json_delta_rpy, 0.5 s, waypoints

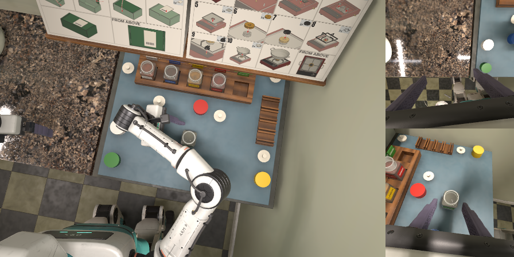R 464 -284 141, -5 -53 -85, -99 10 0, 68. L 440 175 279, 0 0 -100, 0 -100 0, 128. Base. Camera 332 -328 1158, 15 0 -99, 2 -100 1

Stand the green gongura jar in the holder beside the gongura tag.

{"right": {"position": {"x": -7.4, "y": -37.3, "z": -67.8}, "rotation": {"roll": 0.1, "pitch": 0.2, "yaw": -4.3}}, "left": {"position": {"x": -0.1, "y": -0.1, "z": 0.0}}, "base": {"forward": 0.0, "left": -0.1, "turn_left": 0.0}}
